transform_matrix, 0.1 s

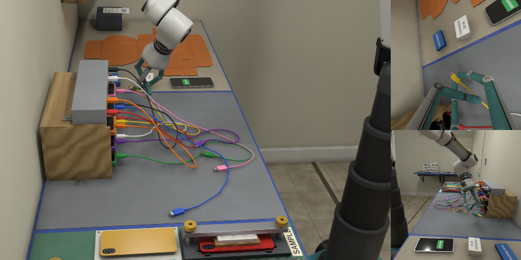R 518 -550 919, 19 -54 -82, -27 78 -57, 39, tips 0 53 154, 12 2 199, -12 3 199. Base. Camera 1068 762 1596, -44 -74 -50, -87 48 5
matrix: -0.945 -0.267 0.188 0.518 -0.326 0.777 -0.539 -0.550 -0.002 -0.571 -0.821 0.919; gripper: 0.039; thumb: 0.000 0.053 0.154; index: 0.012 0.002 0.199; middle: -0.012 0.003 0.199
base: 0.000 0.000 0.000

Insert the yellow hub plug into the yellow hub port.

matrix: -0.868 -0.405 0.287 0.508 -0.497 0.713 -0.495 -0.532 -0.004 -0.572 -0.820 0.965; gripper: 0.024; index: -0.005 0.001 0.194; middle: 0.005 0.001 0.193
